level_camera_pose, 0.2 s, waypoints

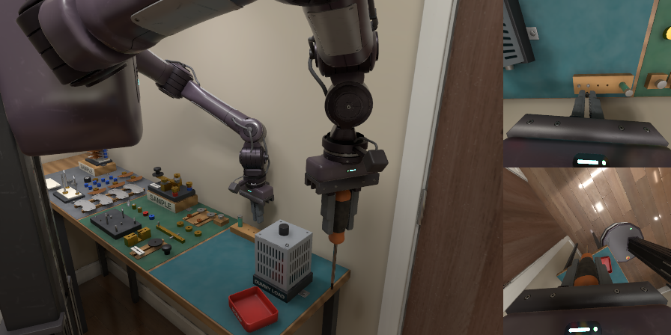R 143 313 549, 0 100 0, -94 0 -34, 29. L 13 560 1024, 7 100 6, -66 0 75, 8. Base. Camera 647, 0 36 93, 100 1 0
R536578387500600500406500466029 L503640506507600506434500575008 B500500500

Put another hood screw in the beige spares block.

R536578387500600500406500466000 L500647511507599507433500574000
